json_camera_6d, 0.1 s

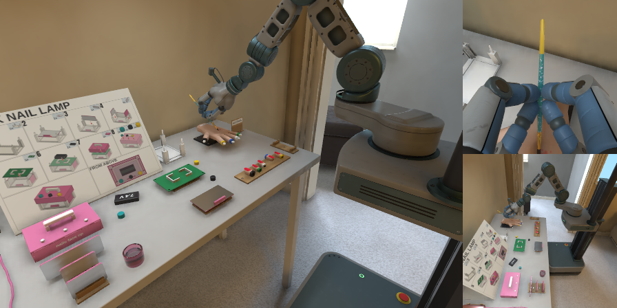R -106 -169 1049, -67 43 60, 73 26 63, 8, tips 0 -13 156, 15 0 156, 0 15 156, -14 0 156. Base. Camera 468, -3 -89 -46
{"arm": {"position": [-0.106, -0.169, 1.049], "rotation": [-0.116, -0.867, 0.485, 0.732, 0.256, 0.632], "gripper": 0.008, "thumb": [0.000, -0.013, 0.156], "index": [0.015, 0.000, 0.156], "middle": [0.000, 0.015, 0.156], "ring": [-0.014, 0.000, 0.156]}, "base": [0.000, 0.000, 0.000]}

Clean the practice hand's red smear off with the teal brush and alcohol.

{"arm": {"position": [-0.096, -0.173, 1.055], "rotation": [-0.115, -0.866, 0.486, 0.731, 0.258, 0.632], "gripper": 0.000, "thumb": [-0.001, 0.000, 0.149], "index": [-0.005, 0.000, 0.144], "middle": [-0.006, -0.005, 0.144], "ring": [0.003, 0.000, 0.147]}, "base": [0.000, 0.000, -0.001]}
